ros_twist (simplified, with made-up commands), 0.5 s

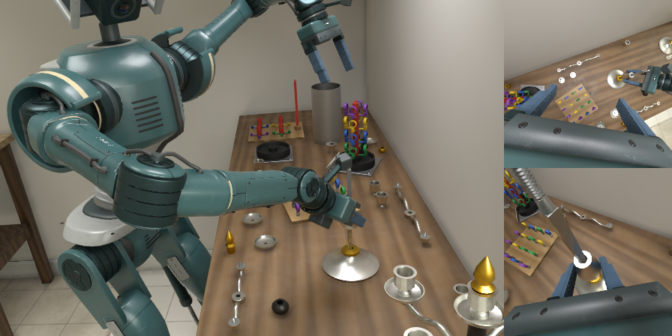R 509 39 922, 30 68 -67, 91 -41 -1, 42. L 437 261 1174, 41 -10 -91, -25 -97 0, 110. Base. Camera 686 -805 1439, -38 83 -41, 92 38 -10

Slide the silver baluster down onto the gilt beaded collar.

right_twist: {linear: {x: 0.001, y: 0.000, z: -0.098}, angular: {x: 0.00, y: 0.00, z: 0.00}}
right_gripper: {position: 0.033}
left_twist: {linear: {x: 0.000, y: 0.000, z: 0.000}, angular: {x: 0.00, y: 0.00, z: 0.00}}
left_gripper: {position: 0.110}
cmd_vel: {linear: {x: 0.000, y: 0.000}, angular: {z: 0.000}}
